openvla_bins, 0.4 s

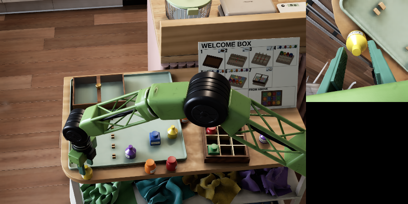R -246 246 1691, 0 69 72, 45 -65 62, 40. Base. Camera 1436, 0 -69 -72

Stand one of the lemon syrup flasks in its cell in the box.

128 130 131 128 128 128 98 128 128 128
